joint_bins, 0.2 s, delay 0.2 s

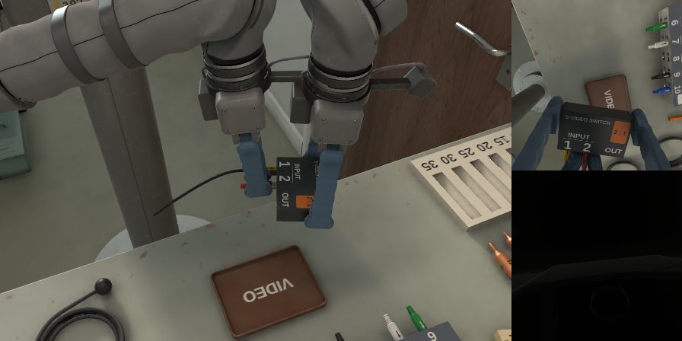R joints 91 6 -72 72 -143 127 137, 589 46 189, 9 8 -99, 89 -45 5, 9. L joints 94 19 -77 65 -138 132 59, 632 109 186, -2 -4 -100, 86 -51 0, 89. Camera 967 -157 666, -60 32 -73, 48 88 -1

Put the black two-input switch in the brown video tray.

123 130 134 133 127 122 133 16 128 128 128 128 128 128 128 163
